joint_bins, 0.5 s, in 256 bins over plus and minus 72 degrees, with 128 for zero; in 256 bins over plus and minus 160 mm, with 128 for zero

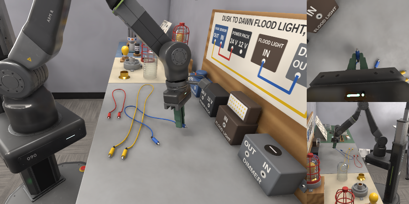R joints -44 39 94 -11 38 45, 490 285 838, 20 3 -98, 13 -99 0, 10. Torso joints 386. Base. Camera 705 -166 1178, -52 71 -48, 79 62 5

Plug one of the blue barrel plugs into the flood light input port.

131 141 99 147 140 54 0 128 128 128 128
